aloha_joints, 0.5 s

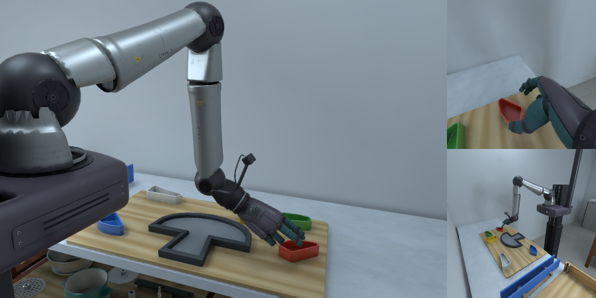R joints 17 69 0 104 64 -54 51, 487 -292 93, 60 -38 -70, -50 -87 3, 71, tips 15 4 124, 24 90 125, 6 90 125, -10 40 66, -21 39 60. Torso joints 854. Base. Camera -260 -448 501, 88 40 -25, 42 -91 3
[0.302, 1.210, -0.006, 1.823, 1.111, -0.942, 0.897, 0.74, 0.015, 0.004, 0.124, 0.024, 0.090, 0.125, 0.006, 0.090, 0.125, -0.010, 0.040, 0.066, -0.021, 0.039, 0.060, 0.854, 0.000, 0.000, 0.000]

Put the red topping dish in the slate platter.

[0.329, 1.212, 0.003, 1.712, 1.276, -0.837, 0.620, 0.75, 0.015, 0.003, 0.124, 0.024, 0.090, 0.125, 0.006, 0.091, 0.125, -0.010, 0.040, 0.066, -0.020, 0.039, 0.060, 0.854, 0.000, 0.000, 0.000]
